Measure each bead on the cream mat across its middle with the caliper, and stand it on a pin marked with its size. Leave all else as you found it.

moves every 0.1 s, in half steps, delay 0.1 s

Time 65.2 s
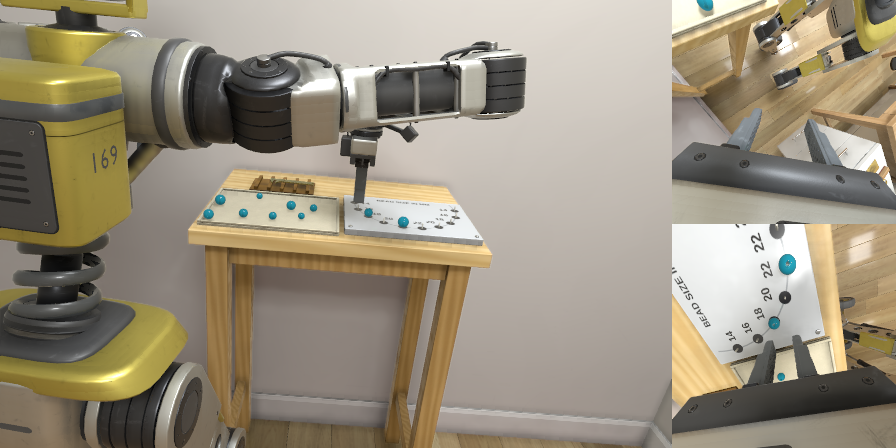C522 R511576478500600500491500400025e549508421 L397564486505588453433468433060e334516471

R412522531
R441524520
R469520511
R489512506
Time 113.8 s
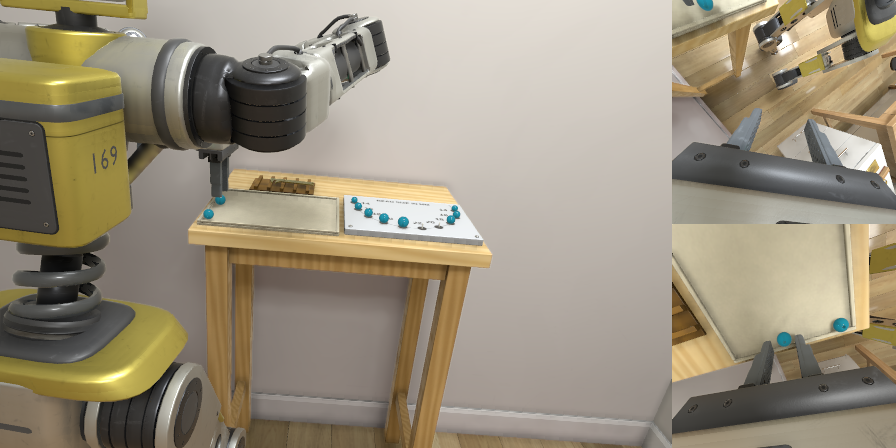C522 R446582483500600500491500400031e510504459 L397564486505588453433468433060e334516471

R501524499
R500518500
R500508500
R500502500
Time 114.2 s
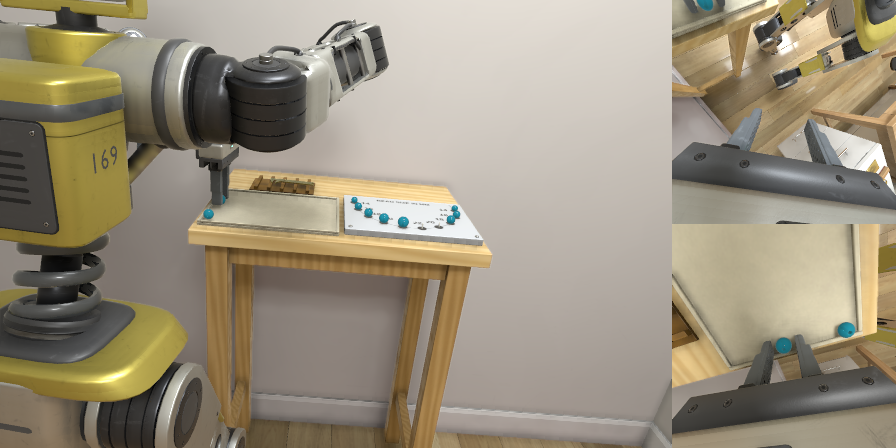C522 R446586483500600500491500400031e509506460 L397564486505588453433468433060e334516471

hold
R500500500500500500488
hold
R500500500
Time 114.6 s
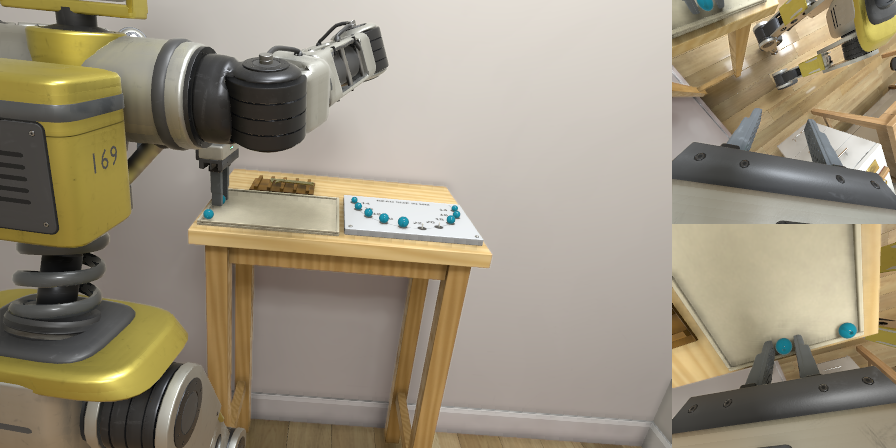C522 R446586483500600500491500400021e509506460 L397564486505588453433468433060e334516471

R500500500500500500497
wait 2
R500492500
R501482501
R504466501
R513454499
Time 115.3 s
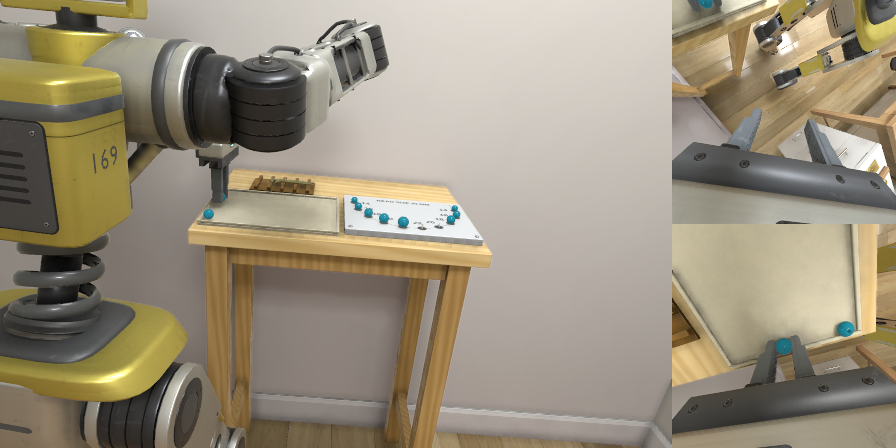C522 R446583483500600500491500400021e510504459 L397564486505588453433468433060e334516471

R538458493
R566472490
R589488487e572490453
R603498484e580496442
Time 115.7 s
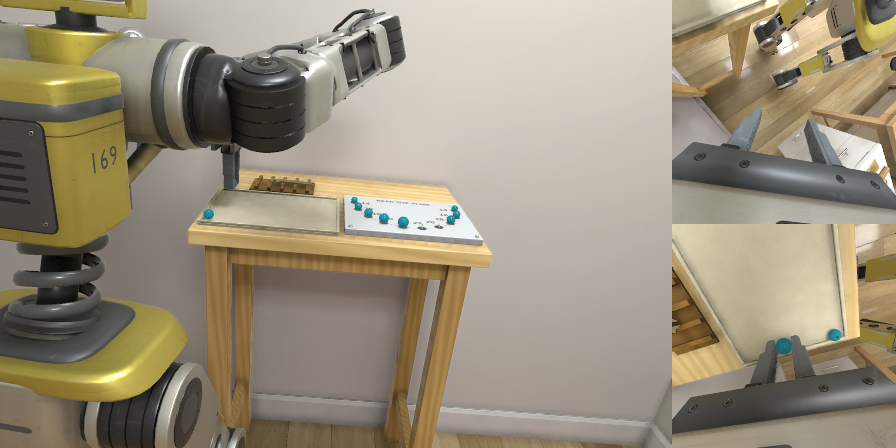C522 R457576481500600500491500400021e522501451 L397564486505588453433468433060e334516471

R607500483e583506433
R607500483e576510429
R606500484e568512426
R605500483e562516423
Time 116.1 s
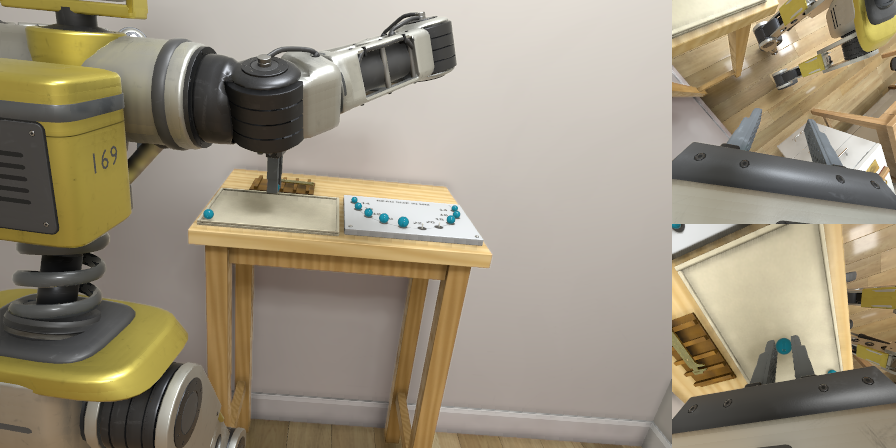C522 R480576478499600500491500400021e539503435 L397564486505588453433468433060e334516471

R606500484e555520422
R606500484e546522422
R606500484e539522421
R606500484e531524426
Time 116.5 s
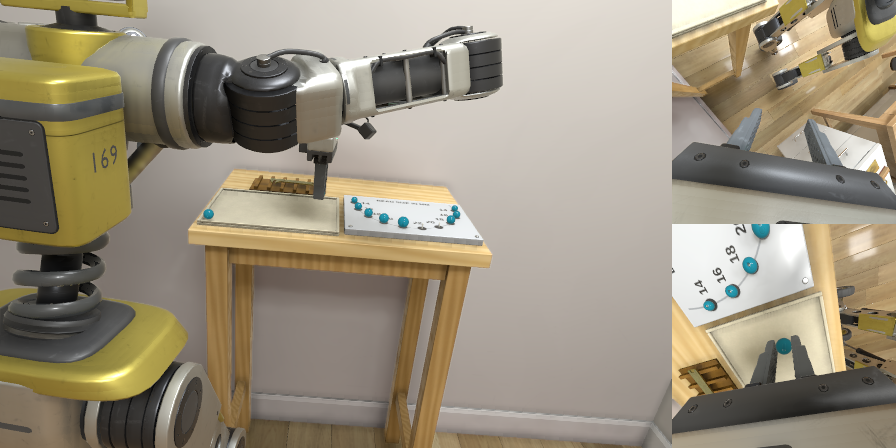C522 R503576474499600500491500400021e550507417 L397564486505588453433468433060e334516471

R606500484e525524429
R606500484
R606502484
R606504484
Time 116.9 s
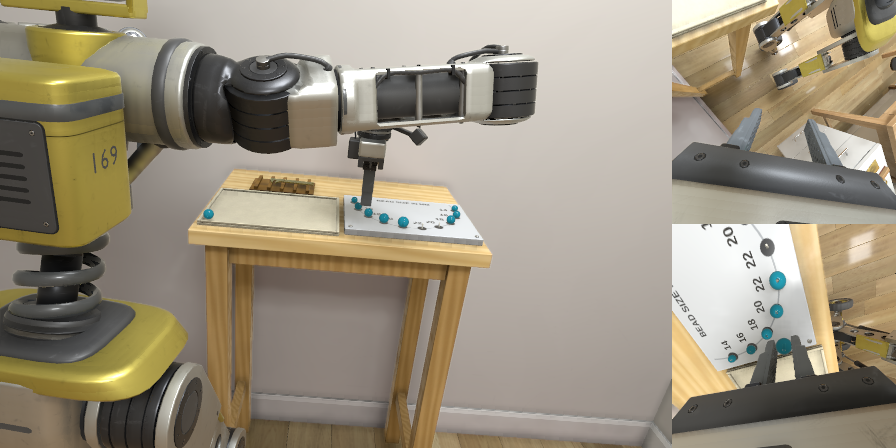C522 R526576470499600500491500400021e555513402 L397564486505588453433468433060e334516471

R599508486
R589512487
R562514491
R533512496
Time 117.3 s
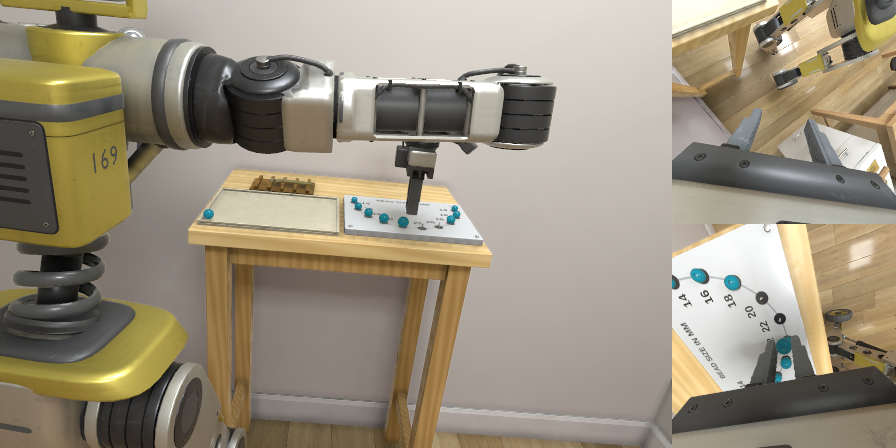C522 R547578467500600500491500400021e555517395 L397564486505588453433468433060e334516471

R511506500
hold
R500502500
hold
